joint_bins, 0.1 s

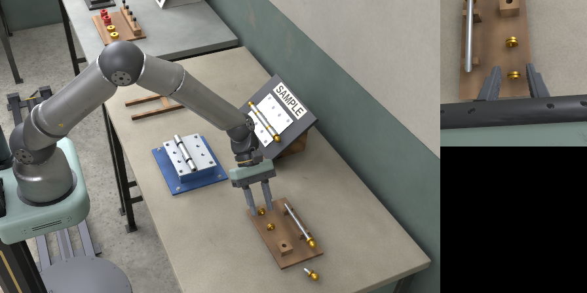R joints 31 40 17 98 108 -53 121, 557 -322 33, 2 -67 -74, -100 -2 0, 36. Torso joints 467. Base. Camera 133 -1073 1037, 28 68 -68, 93 -37 1

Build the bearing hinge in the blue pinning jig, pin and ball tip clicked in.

128 128 128 128 128 128 128 1 128 128 128 128
